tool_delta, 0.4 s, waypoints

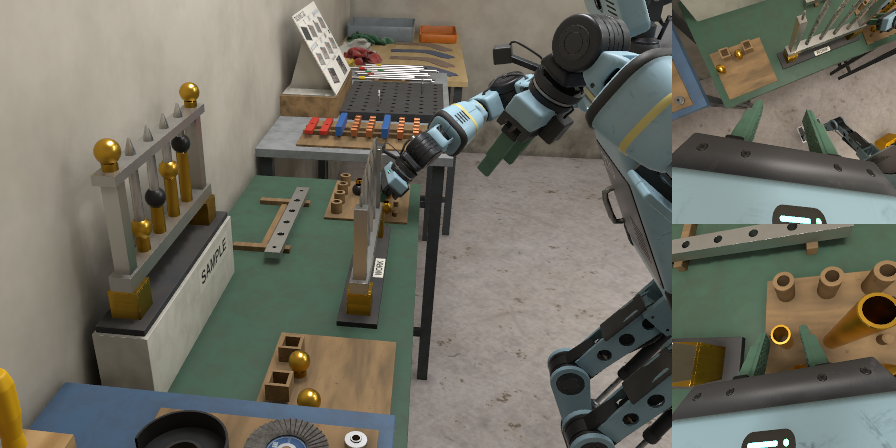R 85 692 1540, -68 73 -1, -3 -1 100, 43. L 240 322 880, -37 86 34, 68 0 73, 56. Base. Camera 718, 0 44 90, 100 0 0

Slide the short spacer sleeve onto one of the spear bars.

R500500500500500500458 L500500500500500500500 B500500500
